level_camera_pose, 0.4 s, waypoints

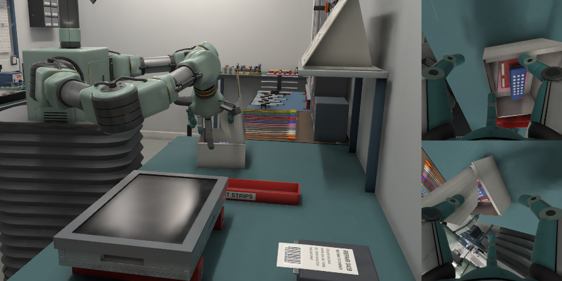R 7 272 1242, 12 80 59, -87 37 -32, 106, tips 0 -62 146, 53 30 147, -53 31 147. L -13 313 1468, 3 100 -1, 96 -3 29, 107, tips 0 61 147, 53 -31 147, -54 -31 146. Base. Camera 404, 0 24 97, 100 -1 0
R502568561512580559413537468106t500500500i500500500m500500500 L497578617503600499596497529107t500500500i500500500m500500500 B500500500

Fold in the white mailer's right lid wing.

R509571574527582551426552457107t500501500 L497581618500600500595500530107t500503501m501502500
